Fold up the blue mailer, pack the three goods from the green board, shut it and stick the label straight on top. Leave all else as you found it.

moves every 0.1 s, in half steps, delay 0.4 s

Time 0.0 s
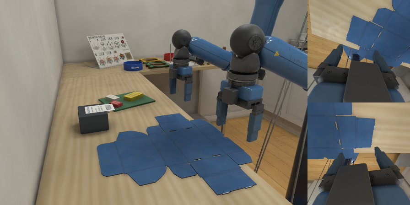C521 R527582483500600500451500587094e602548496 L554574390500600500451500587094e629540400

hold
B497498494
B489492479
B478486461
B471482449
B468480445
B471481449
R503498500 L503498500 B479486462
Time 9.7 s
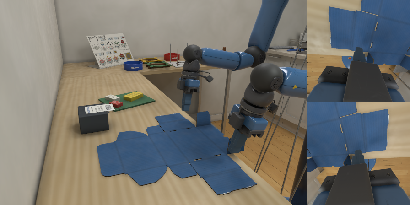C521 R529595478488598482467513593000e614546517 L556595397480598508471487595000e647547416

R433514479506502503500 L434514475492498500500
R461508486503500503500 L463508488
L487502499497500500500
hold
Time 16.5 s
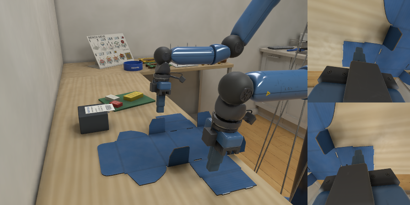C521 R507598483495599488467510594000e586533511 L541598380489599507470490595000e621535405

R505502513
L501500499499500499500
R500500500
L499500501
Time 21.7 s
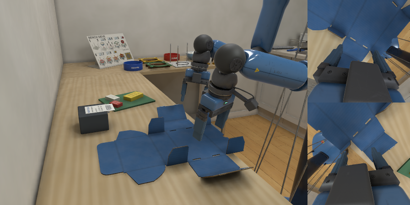C521 R541585474485598487403488521075e618547517 L541584410490597521581496559094e625539413

R525528485502468504500 L477542579
R511538494500486500500 L483530555
R504528498 L491516527
hold
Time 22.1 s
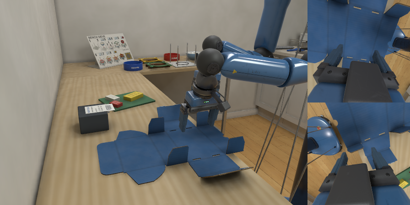C521 R550587468487598483404483476075e624548519 L534591431494596526596498529094e617535420

hold
L501500499
R499504501 L500504503
R492528503 L491520522
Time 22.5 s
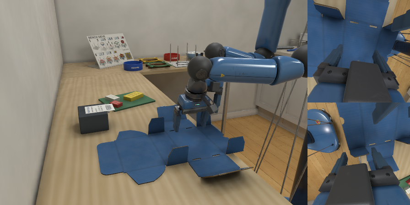C521 R552592467488598482406483470075e626548520 L531595439494596526596498529094e615533423

R486548506 L485536537
R490536505 L490542529
L496538510
L500528500
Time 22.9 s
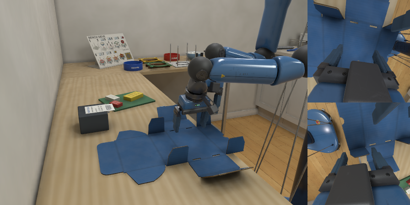C521 R552593467488598482406483470075e626548520 L531596440494596526595498530094e615533423

L501518499
L501512499
R500500500 L501510499
R494500500 L501514499
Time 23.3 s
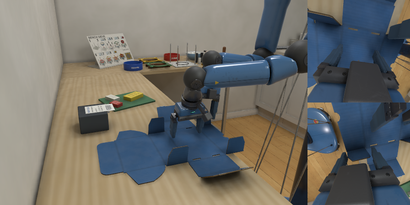C521 R550600468488598482406483470075e625548520 L529605445494596526595498530094e611530425

R489500498 L501518499
R487496496 L501522499
R487490496501500496500 L501526499
R480482492503500494500
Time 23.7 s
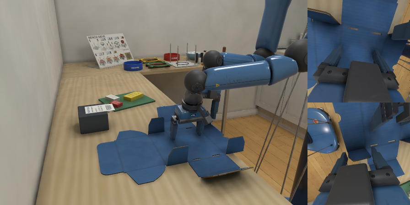C521 R550599468488598482406483470075e625548519 L529607445493596526596499530093e610530425

R471480490504500493500
R461478489502500491500
R453478487502500491500 L503528500
R448484485502500491500
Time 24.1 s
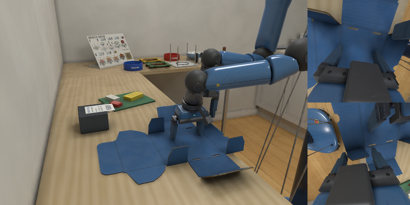C521 R549597468490598482406485470076e623548518 L529607445492596525596500530093e610529425

R444492481502500491500
R441500481502500491500
R441510481503500494500
R447520484501500499500
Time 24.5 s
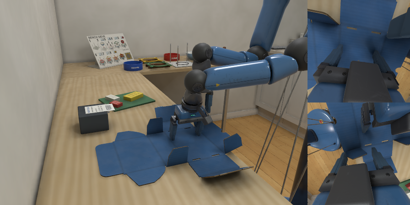C521 R543592466497599485405493470077e614546514 L529607444492596525595500530094e609529425

R454526488
R463532490
R471534493 L506524500
L504506501
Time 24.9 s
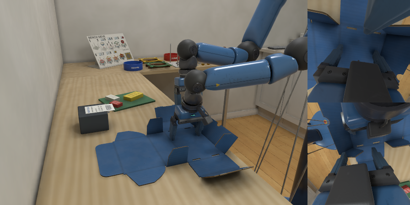C521 R533589462506599488405502470076e600540507 L529607444492596525595500530094e609529425

R496530502 L503482500
L499442499
L496408499
L504406501
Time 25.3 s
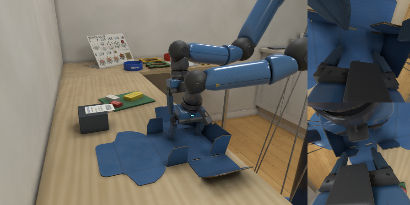C521 R526590460506599488405502470075e593536504 L529607444492596525595500530094e609529425

R510526504 L513418504
L529446510
L542476517
L539502514
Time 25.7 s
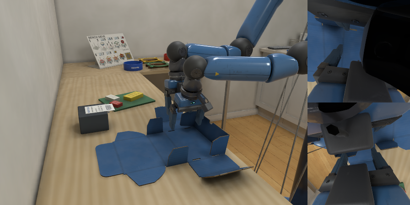C521 R525590460505599488405501470074e593536504 L529593444493596526595499530094e612531425

L529512510
L514510505
L503504503
hold
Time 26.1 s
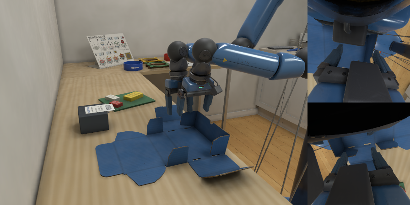C521 R525590460505599488405501469074e593536504 L536583446493596526595499530094e618535425

hold
L499502499
hold
L499502499
L496504499
hold
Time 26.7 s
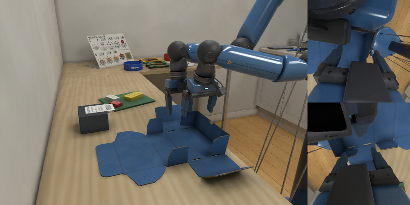C521 R525590460505599488405501469074e593536504 L539584447494596526595498530094e622537426

hold
hold
L504514504500496500500
L507528507500494500500
L504538504
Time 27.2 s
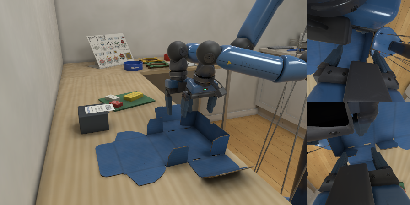C521 R525590460505599488405501469074e593536504 L539585447494596526595498530094e621537426

L499544501
L496560499
L493568499
L490558496
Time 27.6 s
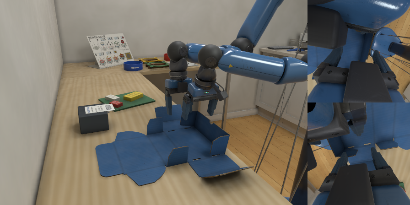C521 R525590460505599488405501469074e593536504 L540589448493596526595498532094e623538426

L487540496
L490526496
L493520496
L494516497
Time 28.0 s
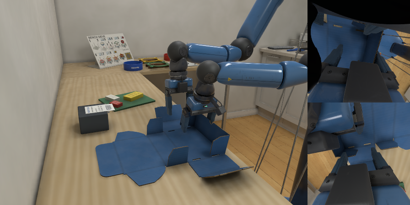C521 R525590460505599488405501469074e593536504 L540602448493596526595498532094e623538426

R510522504 L496516499
R509502502 L496518499
R501482499 L496518499
R458480483495500509500
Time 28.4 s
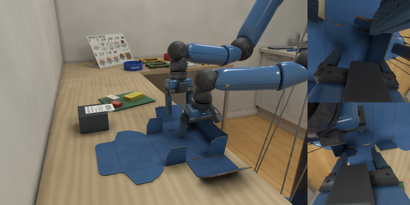C521 R525590460504599487405500469074e593536504 L538606447493596526595498532094e620536426

R417496470494498516500
R391514462492498520500
R385524460492496520500
R419542472495498514500 L500518500501500493500
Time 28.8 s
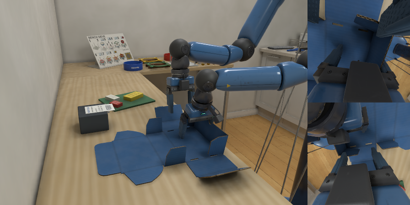C521 R525587460503599487405499469075e594536504 L538607447491596525595501532094e621537426

R463552488
R489538498500500503500
hold
R497506500
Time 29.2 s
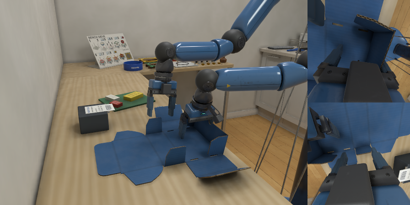C521 R502592452490598482407484468075e579525498 L537607447491596524595501533094e621537426

hold
L503516500503500494483
L500516500
L496516499
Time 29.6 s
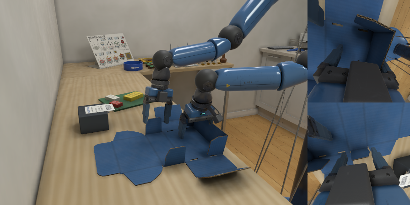C521 R501596452488598482407483468075e578523497 L537607447490597524595501533094e620536426

L494516497
L499516499
hold
hold
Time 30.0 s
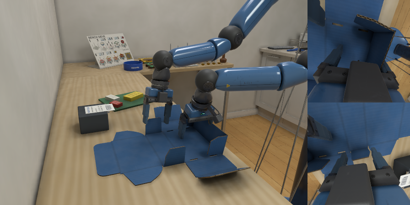C521 R501597452488598482407483468075e578523497 L537607447490596524594502533091e621537426

R496502499
hold
R496506499 L503516500501502493495
R489526501500502500500
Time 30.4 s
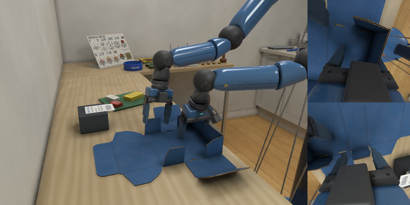C521 R502597452488598482407483468075e578523497 L535607447490596524594501533079e619535426

R483544501 L501518499
R490534502
R501514501 L501518499504500493500
R507500501500500497500
R511492502501500496500
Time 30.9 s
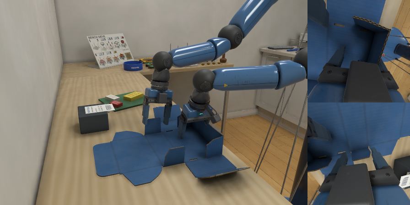C521 R501599452488598482407483468075e577522497 L535607447491597524595501533079e618535426

R517484505502500491500 L501518499503500494507
R523478507504500490500
R532476510505500488500
R542480514505500486500
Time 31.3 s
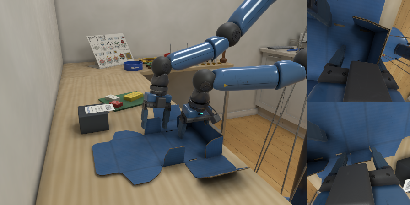C521 R500601452488598481407483469076e576522497 L535607447490597524595501533077e618535426

R549486518506500484500
R553492519505500483500
R553502519508500480500
R552510518507498477500
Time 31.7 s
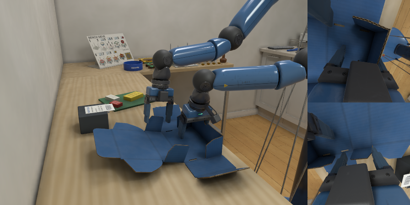C521 R505595454492598483406487469077e580526498 L535607447490597524595501533077e618535426

R549518518
R543526515505500488500
R535532513
R526532510
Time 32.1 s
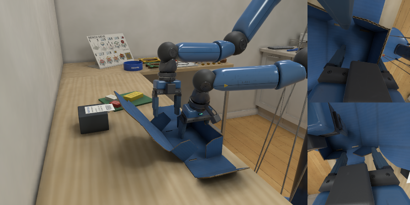C521 R513590457499599485405494469076e584529500 L535607447490596524594501533077e618535426

R513530506
R503526503
hold
hold
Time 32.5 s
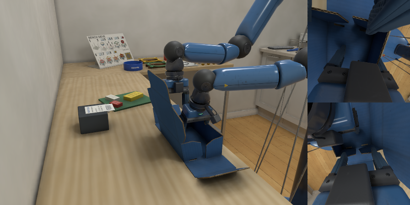C521 R521590459503599487405499468075e590534503 L535607447490596524594502533077e618535426

R503524503502500491492
hold
R504524504
R501522501 L501514499
L503498500
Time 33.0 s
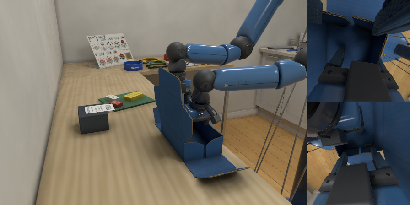C521 R523591460504599487405499468074e591535503 L535607447490596525594501533076e618535426

L506474500
L504440501
L508418500
L512418484
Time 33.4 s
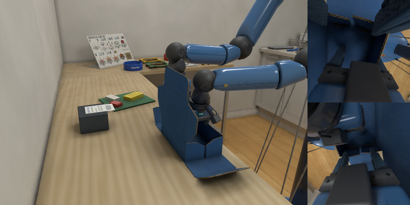C521 R524591460506599487405502468068e591534503 L535607447490596525594501533076e618535426

L510432468
L506462476
L498488490
hold
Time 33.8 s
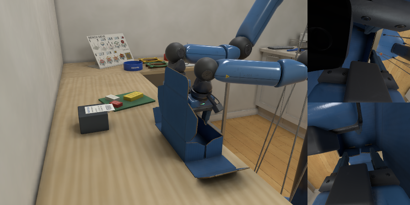C521 R524591460506599487405502468067e591535503 L537592446492596525595499533074e622537425

hold
hold
hold
L496504499
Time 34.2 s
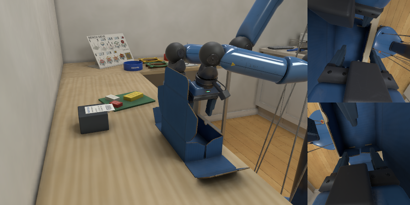C521 R524591460506599487405502468067e591535503 L539585442492596525594499533074e622538424

L493504499
hold
hold
hold
R503520503501500499507 L500502476500482497460
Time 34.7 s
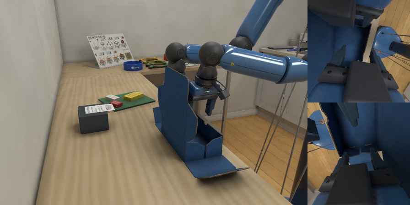C521 R524591460506599487405501468067e591535503 L539585442493596525595499533074e622537424

L503500449500462497460
L504500430501448499460
R501522501 L506500422501442499500
R501524501501500496500 L505500418501440499500
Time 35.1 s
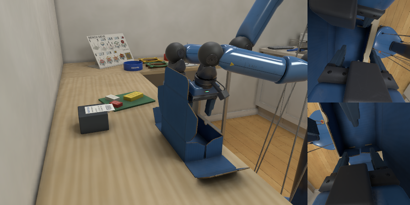C521 R524591460506599487405501468067e591535503 L539585442492596525594499534074e622537424

L505500418500438497500
L505500418500438497500
L506500416500438497460
L506500416501438499460
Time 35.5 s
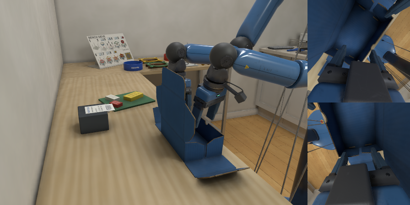C521 R524591460505599487405501468073e591535503 L541584426484596521573497569074e627540420

L506500416501438499465
L506500416500440497500
L508500415500440497500
L507504409501442496500
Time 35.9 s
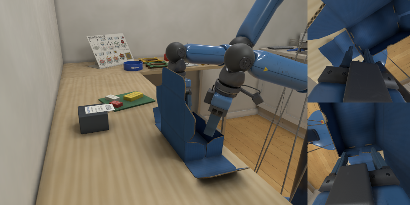C521 R524591460506599487405501468073e591535503 L543584406476596511527495596034e633542415

L507514403501450493500
L503536405499472489500
L501560416498490485500
L497582453497498486500
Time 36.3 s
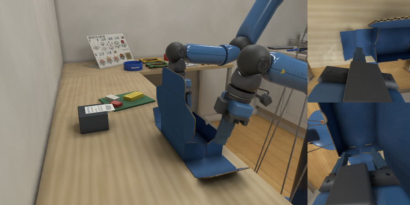C521 R524591460506599487405501468073e591535503 L545583389475597502487494599000e634542412

L494594489495502490500
L491576513497502494500
L487546526
L479524546
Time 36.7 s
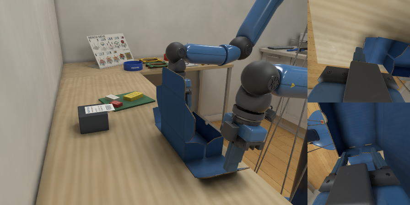C521 R524591460506599487405501468073e591535503 L547592370484599497467497595000e629539405

L476512559
L482508540
L489504515
hold
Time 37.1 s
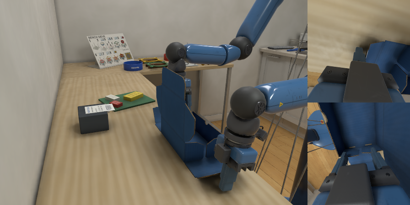C521 R524591460505599487405501468073e591535503 L545606374487599496468500595000e626538405

hold
L496504499
L496504499500500500540
L496504499500500500540
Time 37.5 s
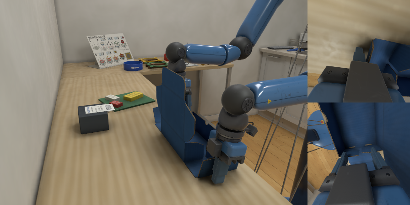C521 R524591460506599487405501468073e591535503 L543607381487599496468500595000e625538408

L496504499499500499540
L496504499500500497537
hold
L494502500500500500500
hold
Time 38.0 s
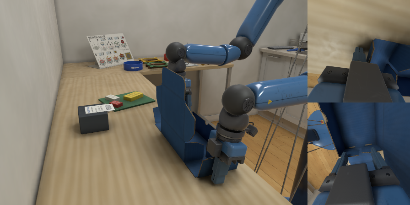C521 R524591460506599487405501468073e591535503 L543607381486599496468499595007e625538408

hold
L494504503
L493504507
L492496509505500507500
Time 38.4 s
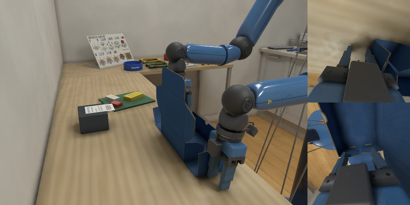C521 R524591460505599487405501468073e591535503 L543607381487599496468500595044e625538408

L493484507515500519500
L493474510525498531500
L492464515533494541500
L490458523537492545500
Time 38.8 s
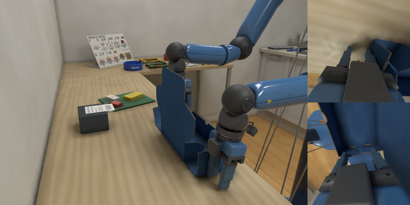C521 R524591460505599487405501468073e591535503 L543607381487599496468500595043e625538408

L486454533542490543500
L479456546543488539500
L476462556543488536500
L473472565534490531500
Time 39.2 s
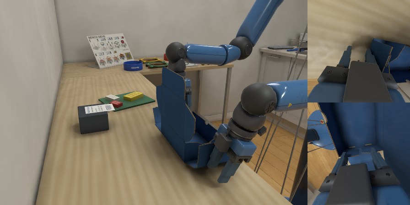C521 R524591460505599487405501468073e591535503 L542599384461591515469472591044e638543409

L472482572519490520500
L470498568496492507500
L468514555470496494500
L475518537466498490500
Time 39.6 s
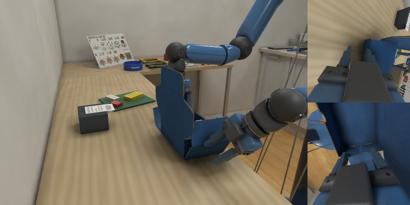C521 R524591461505599487405501469073e591535503 L539591393438571534474441576044e645546411

L485512516480500495500
hold
hold
hold
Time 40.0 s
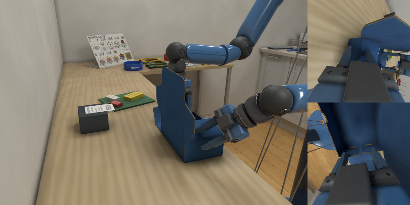C521 R524591460505599487405501469073e591535503 L534589407431567528474441576044e649547416

L490518499487500494500
L484530499473500488500
L482532499464500486500
L483534498458500483500
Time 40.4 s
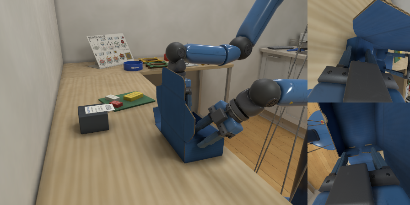C521 R524591460506599487405501468073e591535503 L533590409432570522473448581045e649547417

L488544495450500481500
L494550495447500481500
L496532496465500487500
hold
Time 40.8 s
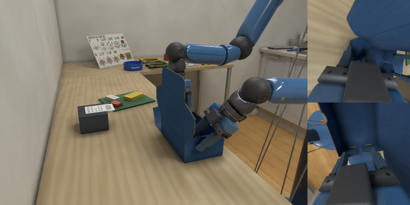C521 R524591460506599487405501468073e591535503 L531594410436576510471464589044e646547418

hold
hold
L497504492500500500473
L499506486
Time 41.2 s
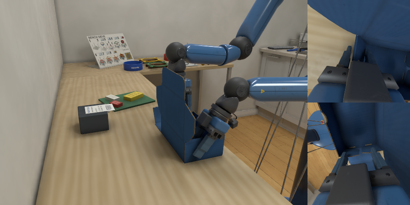C521 R524591460506599487405501468073e591535503 L530602409446582483469500595044e641545421

L498506487
L498506490
L498506490499498499500
hold
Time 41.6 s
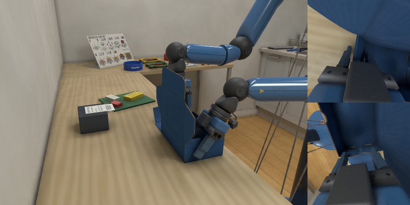C521 R524591460506599487405501468073e591535503 L530602409445582483469499595045e641545421

hold
hold
hold
L497504494499500499497
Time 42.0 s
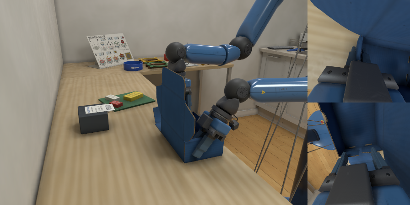C521 R524591460506599487405501468073e591535503 L531602408445582483469499595020e641545421

hold
hold
hold
hold
